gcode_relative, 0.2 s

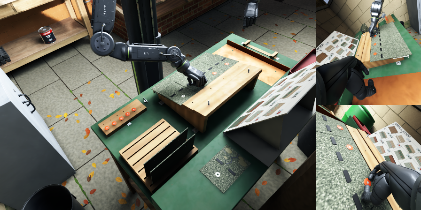R 443 -97 909, 20 1 -98, 85 49 18, 7, tips 13 25 89, 15 53 90, 5 37 57, -8 35 50, -18 34 45. L 386 303 1020, 0 0 -100, -51 86 0, 7, tips 15 -25 91, 15 -54 92, 5 -37 62, -8 -33 55, -18 -32 50. Base. Camera 899 -661 1625, -53 37 -76, 64 76 -8

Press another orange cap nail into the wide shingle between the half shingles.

T1 G91 G1 X-0.1 Y0.0 Z1.3 A0.0 B0.0 C0.0 S0.0
T1 M100 (thumb) 0.3 -0.9 -0.1
T1 M100 (middle) 0.0 -0.1 1.4
T1 M100 (ring) 0.0 -0.5 1.1
T2 G91 G1 X0.0 Y0.0 Z0.0 A0.0 B0.0 C0.0 S7.3
